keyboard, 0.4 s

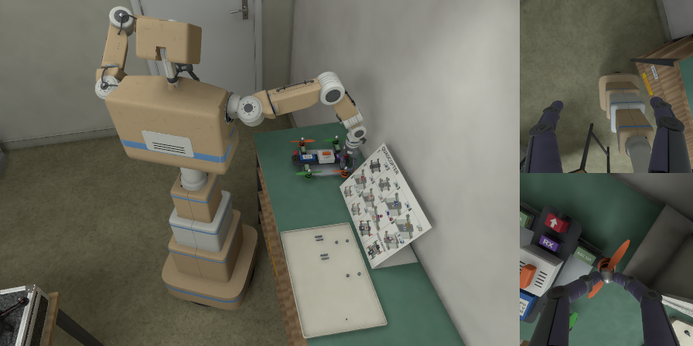R 385 1209 1092, 0 100 0, 56 0 -83, 15, tips 0 -16 145, 0 16 146. L -371 1013 1457, 0 100 0, 97 0 -24, 126, tips 0 75 146, 0 -74 147. Base. Camera 1293, -1 75 66, 100 1 0

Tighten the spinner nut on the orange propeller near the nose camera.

R> w1 e49 x15 thumb 0 5 -1 index 0 -6 -3
